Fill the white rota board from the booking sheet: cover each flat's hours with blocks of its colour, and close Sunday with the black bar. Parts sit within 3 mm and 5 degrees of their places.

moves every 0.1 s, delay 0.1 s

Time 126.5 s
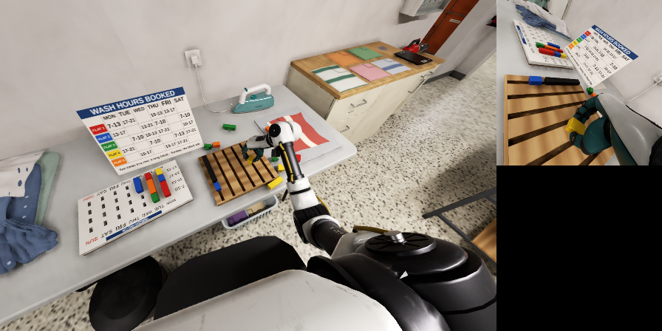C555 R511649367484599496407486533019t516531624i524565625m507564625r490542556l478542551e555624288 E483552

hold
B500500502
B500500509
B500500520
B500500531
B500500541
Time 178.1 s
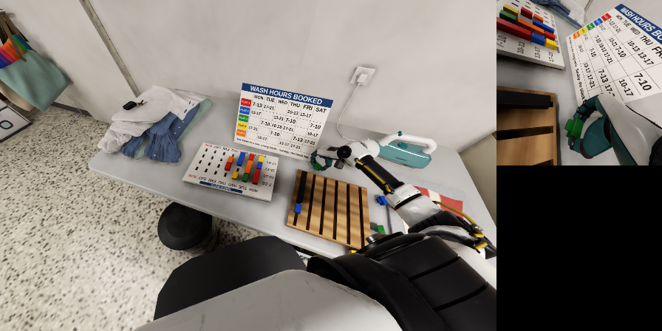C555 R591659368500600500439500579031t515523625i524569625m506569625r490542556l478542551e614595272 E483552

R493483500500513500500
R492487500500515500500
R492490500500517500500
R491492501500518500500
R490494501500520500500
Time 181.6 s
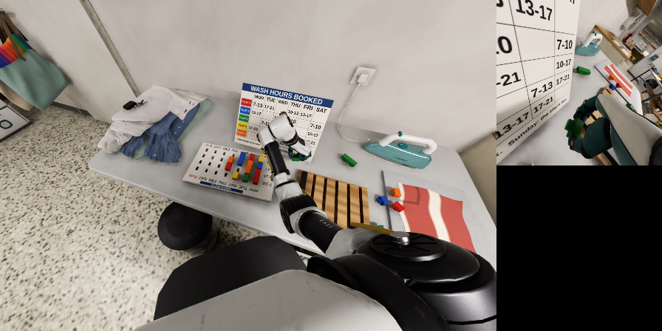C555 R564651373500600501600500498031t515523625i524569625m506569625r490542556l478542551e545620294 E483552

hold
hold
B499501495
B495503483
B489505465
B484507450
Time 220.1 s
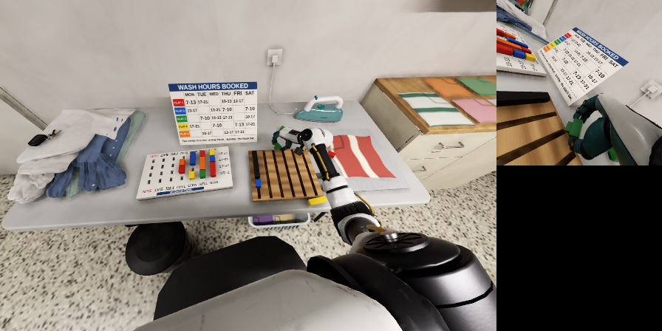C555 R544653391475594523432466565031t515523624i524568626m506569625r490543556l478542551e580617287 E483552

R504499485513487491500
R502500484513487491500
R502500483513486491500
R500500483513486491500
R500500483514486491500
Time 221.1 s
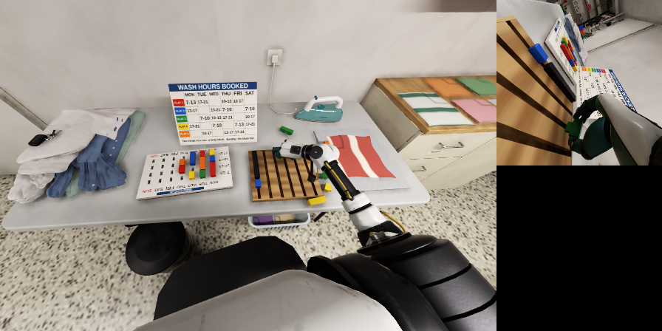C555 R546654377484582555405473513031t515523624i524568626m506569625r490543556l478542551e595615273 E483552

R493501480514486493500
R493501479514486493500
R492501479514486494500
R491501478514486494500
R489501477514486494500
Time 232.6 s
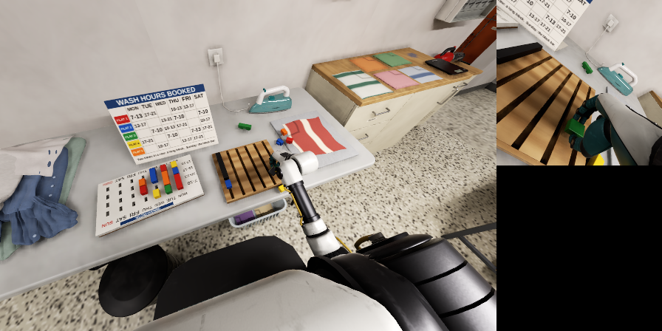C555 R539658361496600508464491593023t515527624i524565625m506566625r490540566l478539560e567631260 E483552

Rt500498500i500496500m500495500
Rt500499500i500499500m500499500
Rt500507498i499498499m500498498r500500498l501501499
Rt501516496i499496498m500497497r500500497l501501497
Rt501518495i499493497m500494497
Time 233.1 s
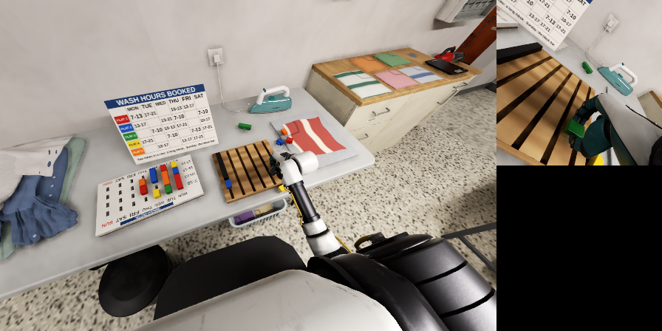C555 R539658361496600508464491593022t515526624i524563625m506563625r490540566l478539559e567631260 E483552

Ri499492498r500500497l501500497
Rt501514496m499493498r500500497
Rr500500497l500500498
Rr500500497l500500498
Rt502515496r500500497l500500498
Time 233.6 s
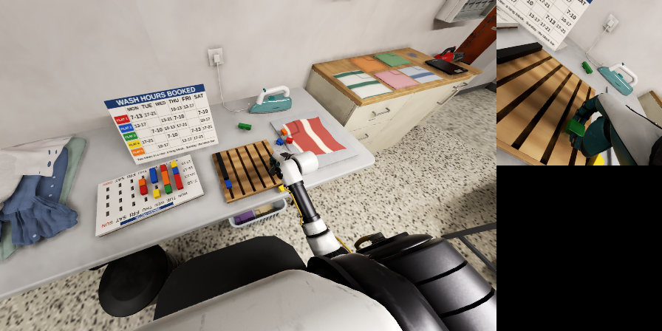C555 R539658361496600508464491593019t515529624i524563625m506563625r490540561l479540555e567631260 E483552

hold
R499497500r500501497l500501498
R499486500
R497474500500498500500
R486469503501492500500i499492497r499501499l500501499
R474472506502486499500
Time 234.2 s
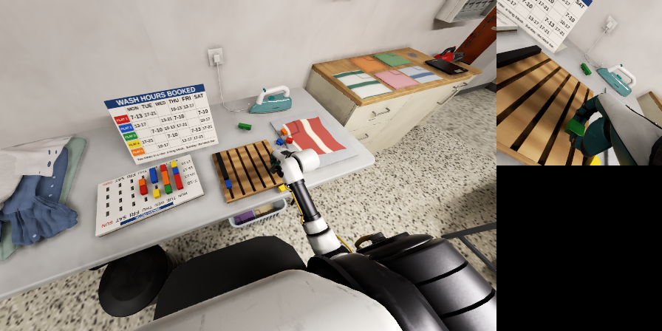C555 R539653361496600508463491593019t515529624i523563625m506563625r491541557l479541552e568631261 E483552

R465481508503482499500
R463490508503480500500t501515496r500502499
R463497508503480501500
R464500509503480501500
R463500509503479501500
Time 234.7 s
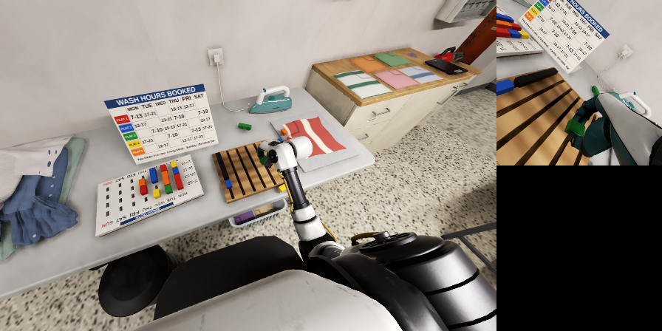C555 R524646365493599511438487578019t515529624i524562625m506563625r490543556l478541551e557631270 E483552

R463501508503479501500
R463501508503480501500
R463501508503480502500
R463500508503480502500
R464500508503480502500
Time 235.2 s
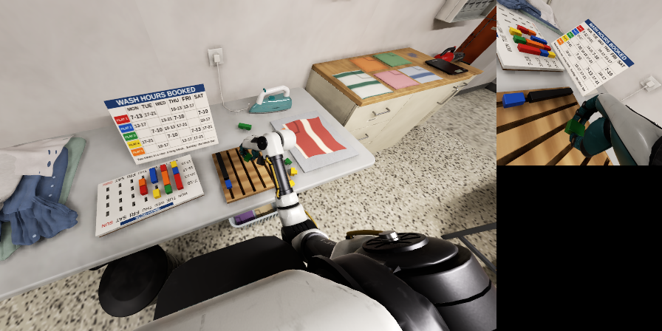C555 R505647369488598513416483551019t515529624i524562625m506563625r490543556l478541551e545628279 E483552

R464501508503480502500
R465501508502481502500
R470500507502484502500
R477499505502487502500
R487499502
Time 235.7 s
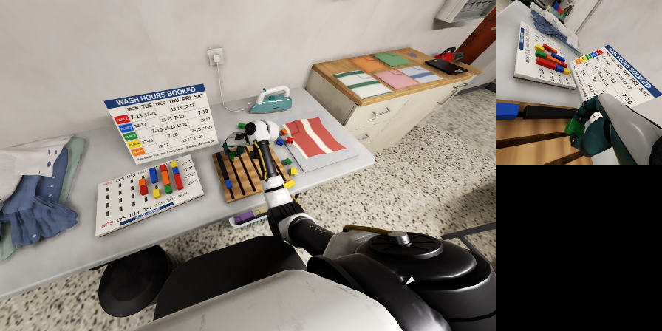C555 R489648373481598511405479523019t515529624i524562625m506563625r490543556l478541551e535622290 E483552

hold
R500498499500500500500
hold
R500498499
B500500503
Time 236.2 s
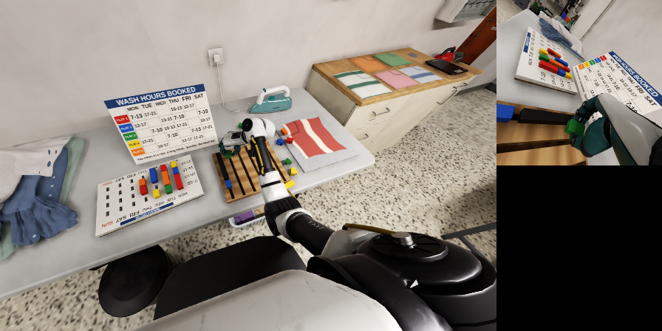C555 R485648374479597511404477514019t515529624i524562625m506563625r490543556l478541551e533620292 E483552

B500500512
B500500526
B500500540
B500500552
B500500560
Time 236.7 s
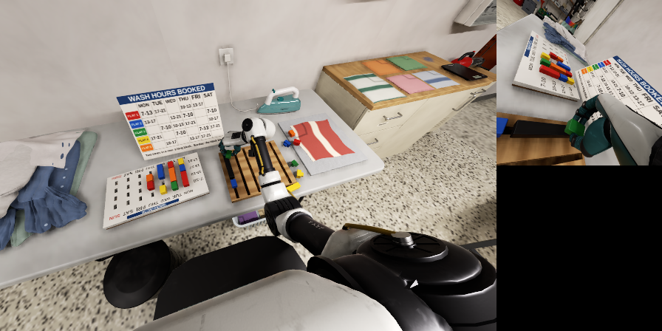C555 R485648374479597511404477514019t515529624i524562625m506563625r490543556l478541551e533620292 E483552

B500500568
B500500573
B500500576
B500500577
B500500573
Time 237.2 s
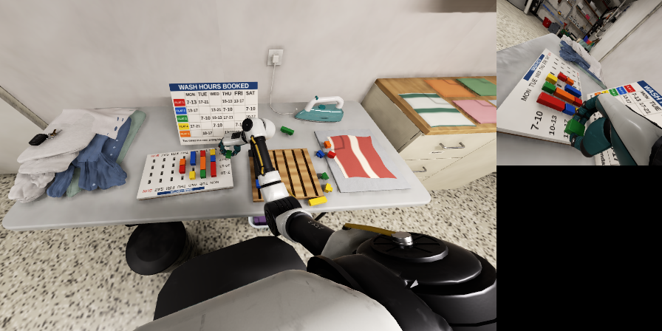C555 R485648374479597511404477514019t515529624i524562625m506563625r490543556l478541551e533620292 E483552

B500500567
B500500559
B500500548
B500500535
B500500522
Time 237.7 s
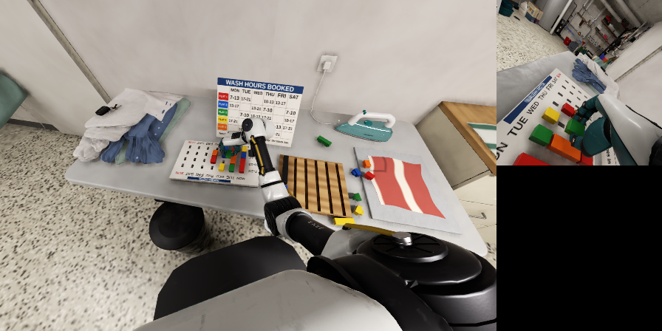C555 R485648374479597511404477514019t515529624i524562625m506563625r490543556l478541551e533620292 E483552

B500500510
hold
hold
B500500500
R500501500
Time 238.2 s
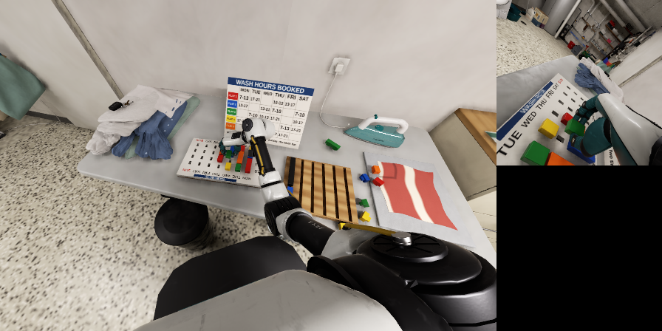C555 R485648374479597511404477514019t515529624i524562625m506563625r490543556l478541551e533620292 E483552

R501503500
R502504500499501500500
R502504500
R501504500
R499504499
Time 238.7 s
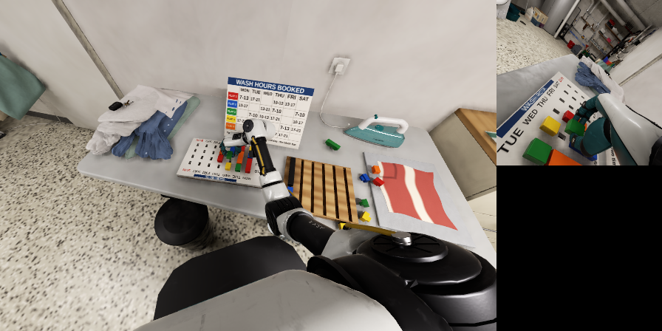C555 R486651375479597510404478515019t515529624i524562625m506563625r490543556l478541551e534620292 E483552

R499504499
R499505499
R499505499
R499505499
R499504499
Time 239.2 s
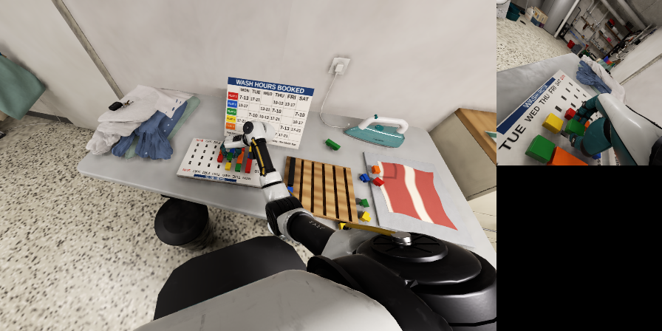C555 R486654375479597510404477515019t515529624i524562625m506563625r490543556l478541551e534620292 E483552

R500504499
R500504499
R500504499
R499503498
R500501497499500498500
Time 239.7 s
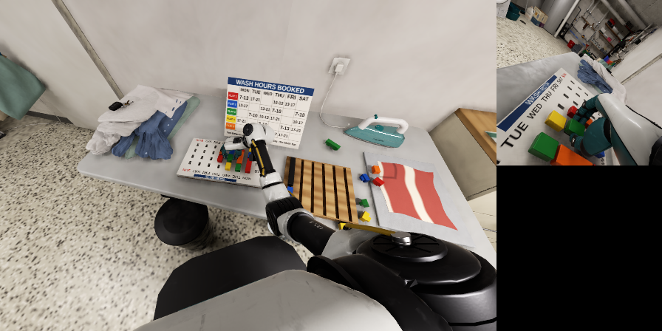C555 R486656375479597510404477515019t515529624i524562625m506563625r490543556l478541551e534620292 E483552

R501499496497500497500
R500500498494500494500
R497500501492499491500
R496501502493499491500
R497502502496500494500
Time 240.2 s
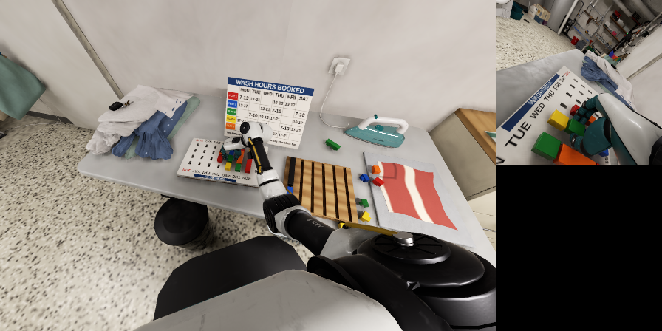C555 R486657374484599505403483516019t515529624i524563625m506563625r490543556l478541551e531618295 E483552

R498503500
R499504500
R499503500
hold
hold
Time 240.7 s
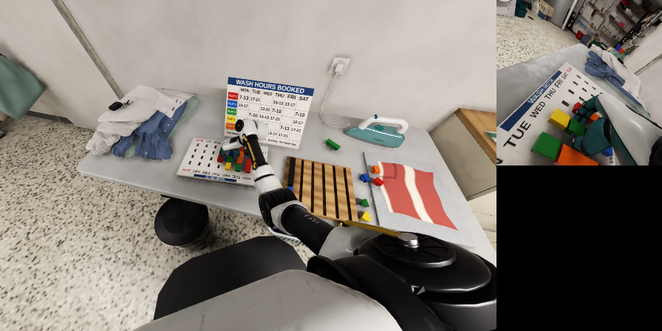C555 R485660375491600499402491516019t515529624i524563625m506563625r490543556l478541551e529615297 E483552

Rm500494498
Rt500507498i499496499m500497499
R499498499t500499500i500501500m500501500
R499497499t500498500i500502500m500502500
R499495499t500497500i500503500m500503500
R500487499m500503500
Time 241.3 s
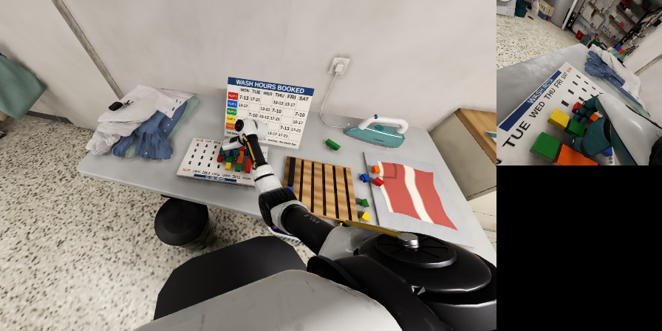C555 R485660375491600500402491516022t515527624i524564625m506564625r490543556l478541551e529615297 E483552

R503478497
R514473490499500499500i500502500m500502500r500498504l500500503
R528473482497500499500i500502500r500499504l500499503
R539480475495501499500i500502500r500498507l501498506
R545488472495501499500r500500504
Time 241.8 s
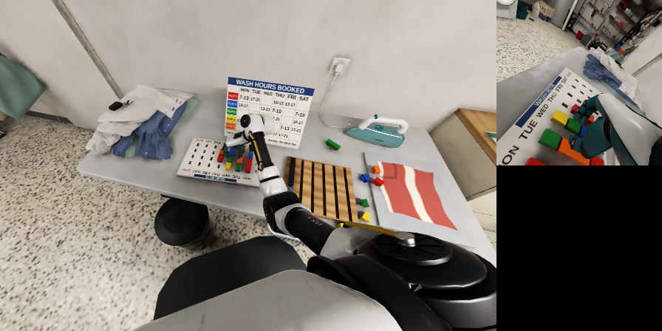C555 R493649371492600498402492517028t515525624i523568625m506568625r490542559l478541554e533618295 E483552

R547496471494501499500r500500503l500500503
R547499471494501500500r500500502l500500502
R547501471494501500500r500500502l500500502
R546502471494501499500
R546501471494501499500r500499501
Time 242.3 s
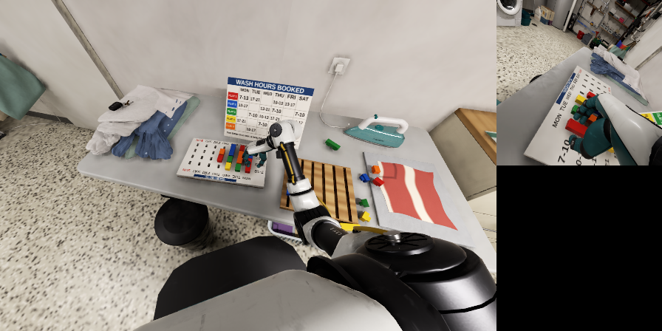C555 R516648357493599489402495519028t515525624i523568625m506568625r490541565l478539559e555624287 E483552

R547501470494501499500r500499501
R547500471495501499500
R546501471495501499500r500500501
R545501472494501500500
R543501473494501500500
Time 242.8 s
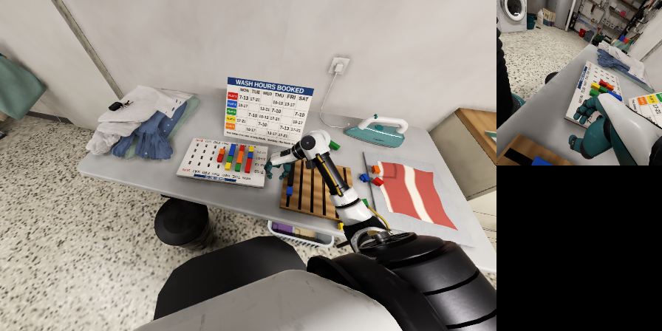C555 R539649343494598481402499521028t515525624i523568625m506568625r490540566l478539559e587618277 E483552

R536500478496501500500m501501500
R526499483497501500500
R513499491
R504499497
hold
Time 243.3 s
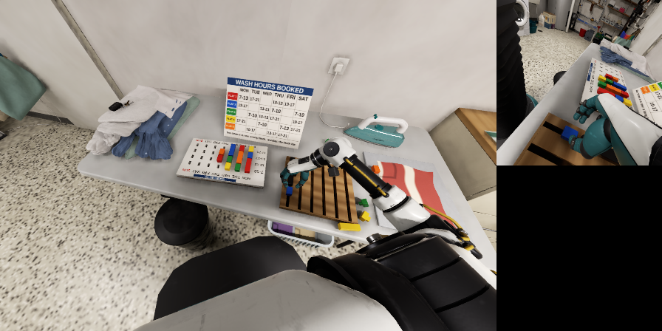C555 R552650335494597475403500523029t515525624i523568625m507569625r490540566l478540559e611600271 E483552

hold
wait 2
R500499499
hold
R500499499
hold
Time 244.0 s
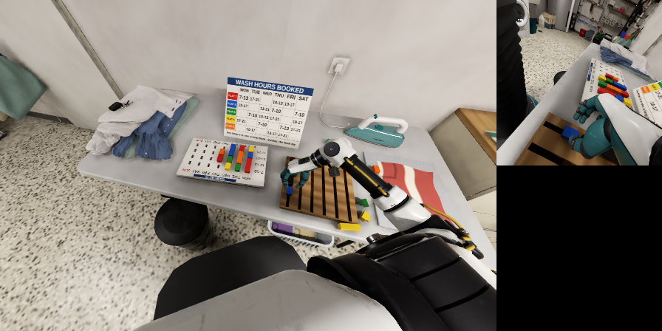C555 R553650335494597475403500523029t515525624i523568625m507569625r490540566l478540559e612600271 E483552

hold
R499508499t500497500i500503500m500502500
R498516498
R498521498
R498520499
R499517500
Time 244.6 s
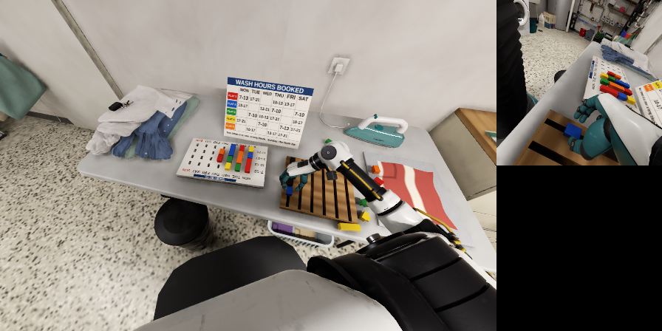C555 R553655334494597475403500523034t515522624i523571625m507571625r490540566l478540559e608604270 E483552

R499512500
R499506500
hold
hold
hold
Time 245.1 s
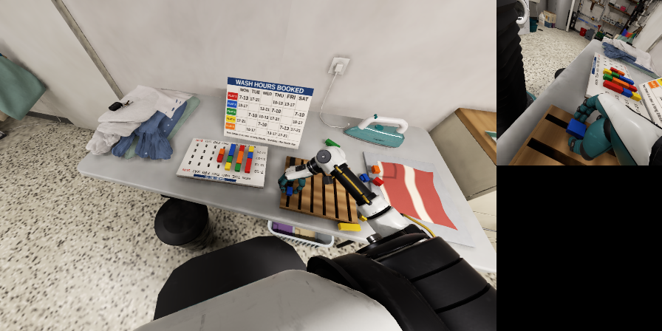C555 R552661334494597475403500523034t515522624i523571625m507571625r490540566l478540559e604609268 E483552

hold
R500499499t500504500i500496500m500495500
hold
Ri500496500m500495500
Rt500503500i500496500m500495500
Ri500496500m500495500
Rt500503500i500496500m500495500
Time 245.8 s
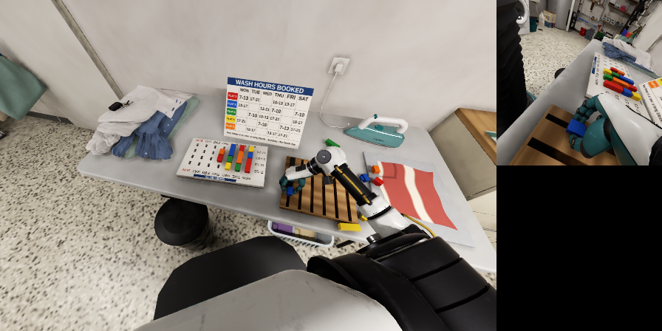C555 R553661334494597475403500523025t515526624i523566625m507565625r490540566l478540559e605609268 E483552

Rt500503501i500496501m499500500
Rt500499500i500501500m499498499
Rt501506499i500498499m499495498r500500499l500500499
Rt501513496i499494497m500492497r500500497l500500497
Rt502516495i499492497m500491496l501500497
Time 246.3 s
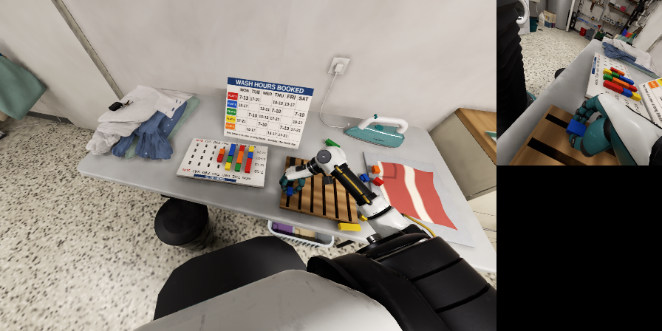C555 R553661334494597475403500523021t515528624i524564625m506564626r490540566l478540559e605609268 E483552

Ri499493498r500500497
Rt501515495i499492498m499490496r500500497l501501498
Rt501515496l501500498
Rr500500497l500500498
Rr500500497l500500498
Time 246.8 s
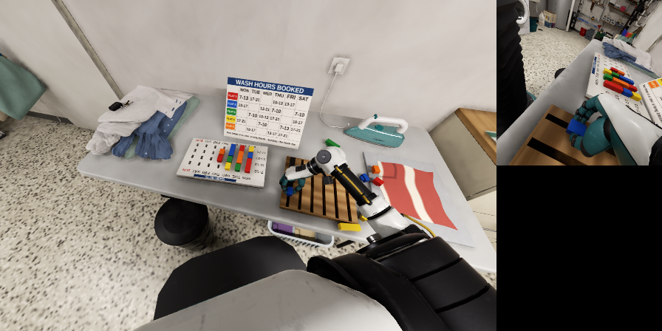C555 R553661334494597475403500523019t515529624i524563625m506563625r490540561l479540555e605609268 E483552

R499492500
R500480500r500501497l500501498
R492469503
R479465508499499501500
R463470514499499502500t501516495m500491497r499501499l500501499
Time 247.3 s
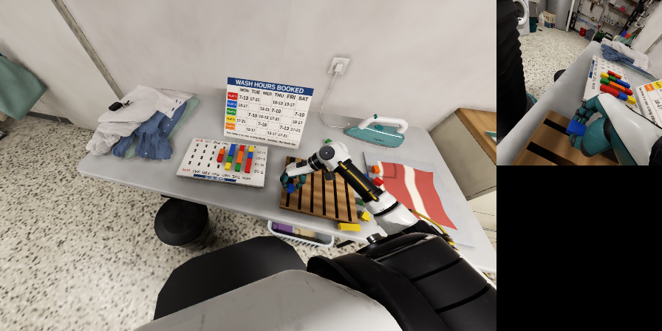C555 R551654335494597475403500523019t515528624i524563625m506562625r490541557l479541552e607605270 E483552

R452481520499498502500
R446491522499498503500
R444496523499498503500r500502499
R446498522499498503500
R445498522499498503500
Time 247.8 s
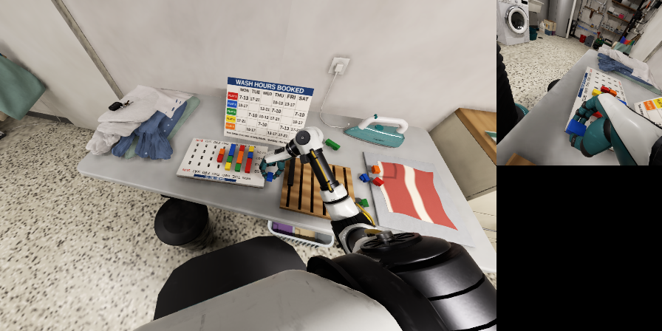C555 R527647345490596473402496520019t515529624i524563625m506563626r490543556l478542551e581621280 E483552

R445498522500498502500
R445498522500498502500
R445498522500498503500
R446498522499499503500
R447498521500499503500
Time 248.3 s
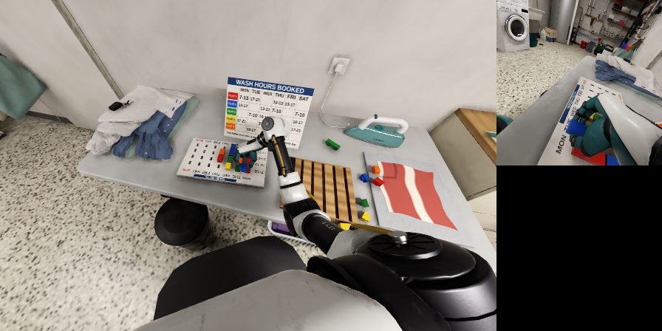C555 R500647356486595470402491517019t515529624i524563625m506563626r490543556l478542551e547622292 E483552

R447498521500499502500
R452500519500498502500
R458501516500499502500
R469505512500499502500
R479508508
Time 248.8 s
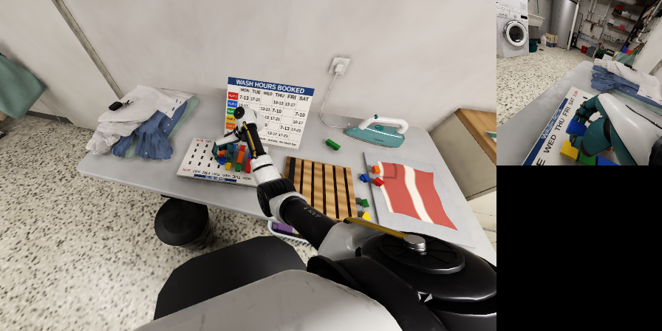C555 R477648365484593468402488514019t515529624i524563625m506563626r490543556l478542551e528611302 E483552

R488511504501500501500
R494513501
R498510500
R500504499
R500500499
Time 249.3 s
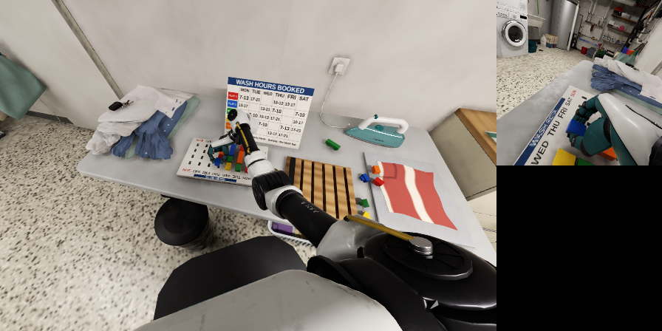C555 R472654367483593468402487514019t515529624i524563625m506563626r490543556l478542551e524606306 E483552

hold
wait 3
R499497499
hold
hold
hold
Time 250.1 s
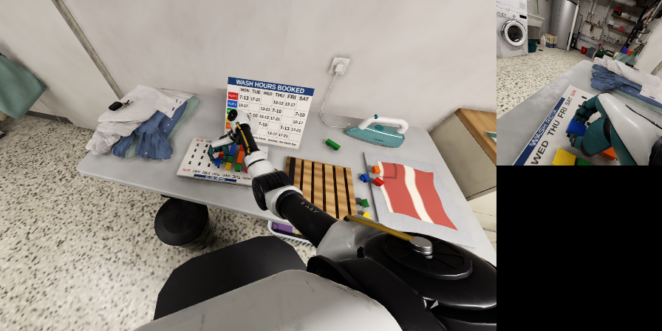C555 R472654367483593468402486514019t515529624i524563625m506563626r490543556l478542551e524606305 E483552

hold
R499501498
R500503498501500500500
R500505498
R500505499
R500504499501500500500
R500503499
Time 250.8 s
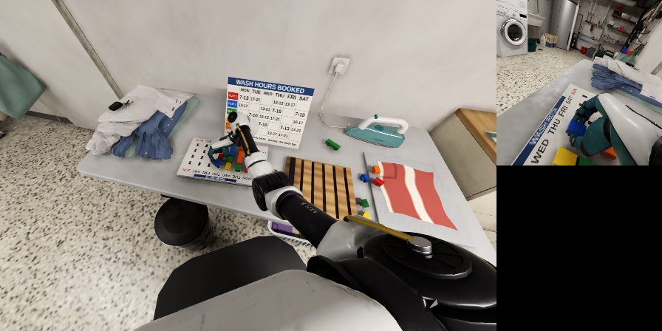C555 R472656367483594469402486514019t515529624i524563625m506563626r490543556l478542551e524606305 E483552

R500502499
R502501500502501498500
R502499501503501495500
R499499499505501491500
R497500497505500489500
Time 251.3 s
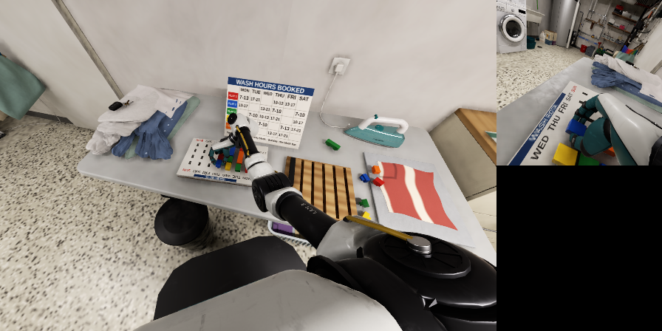C555 R473658368485595472402488514019t515529624i524563625m506563626r490543556l478542551e524607304 E483552

R496502497504500491500
R497504498501500494500
R498505498
R498504499
hold
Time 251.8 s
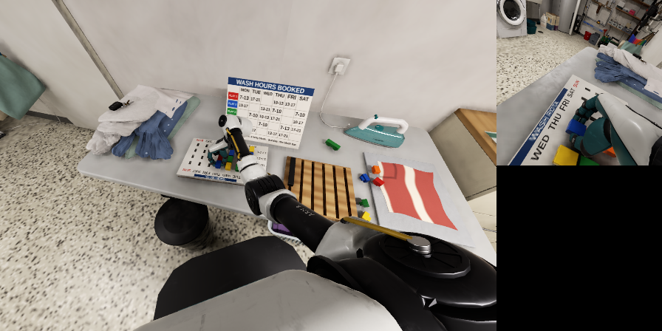C555 R472659367496597476401499514019t515529624i524563625m506563626r490543556l478542551e519607303 E483552

hold
Rt499515496m500492497
Rt500507498i499497499m500496498
R500498499t500499500i500501500m499500500
R500497499t500498500i500503500m500502500
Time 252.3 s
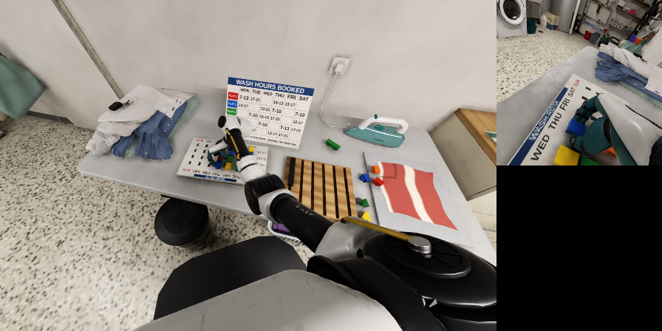C555 R472660367496597476401500514019t515528624i524563625m507563626r490543556l478542551e519606303 E483552

R500495498t500496500i500504500m500504500
R501486498i500504500m500504500
R505476499500502500500m500505500r500499501l500500501
R523473503498507501500t500500501i500502500r500498503l501498503
R542477505494512501500r500497505l500499503
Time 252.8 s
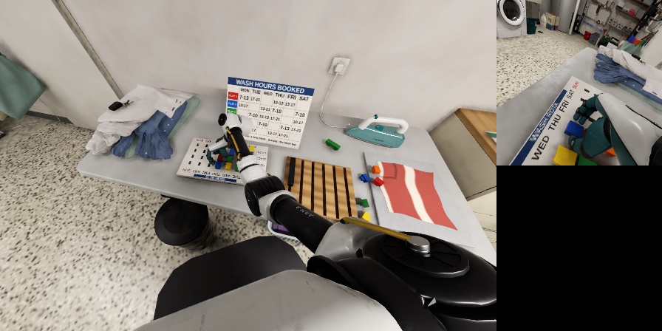C555 R473656367496597476401500515029t515524624i524568625m506568626r490543556l478542551e519608301 E483552

R556487507492515502500i500501500r500498506l501498505
R560495508492517502500r500499504l500499504
R562501508492518503500l500500503
R561501507492517503500r500500502l500500502
R561501507493517504500t500500499r500500502
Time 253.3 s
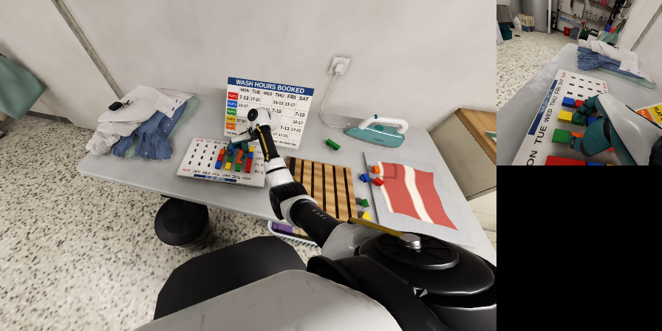C555 R498650371486594468408500539030t515524625i524569625m507570626r490540563l478539557e539614301 E483552

R561501507493517504500r500500502
R562502507493518504500r500500502l501500501
R562502507494518505500
R562502507494517505500
R562502506494517506500
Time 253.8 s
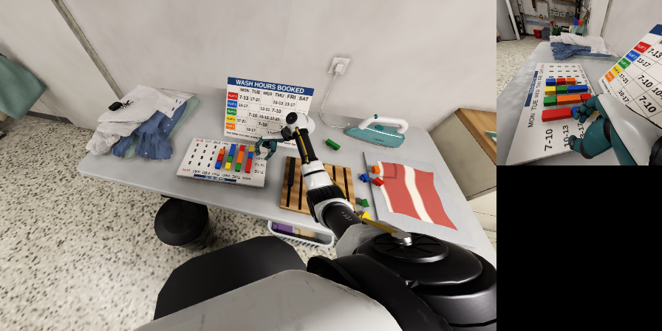C555 R527652375469588463424500565030t515524624i524569625m507570626r490540566l479539559e566614299 E483552

R561502506495517506500
R560502506495517506500
R551501505496515505500
R539500503497511504500
R520499501499506502500
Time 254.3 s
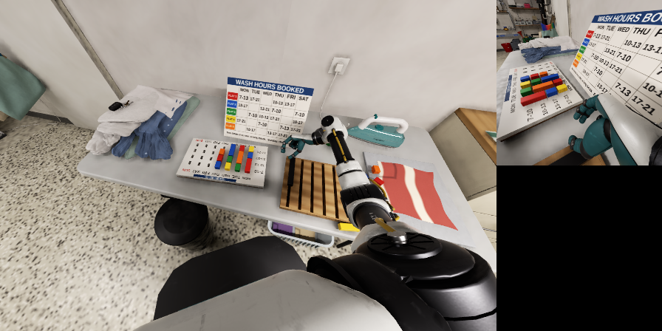C555 R556653379451580467445500583030t515524624i524569625m507570626r490540566l479539559e586607296 E483552

R507498499
hold
hold
hold
B500500497
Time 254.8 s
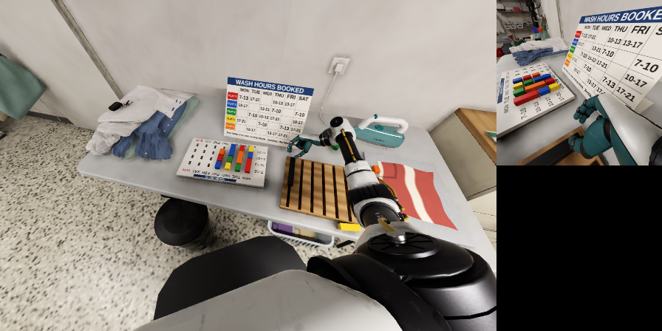C555 R561653380447579469449500586030t515524624i524569625m507570626r490540566l479539559e590605296 E483552

B500500488
B500500474
R500498499 B500500461
B500500449
B500500439
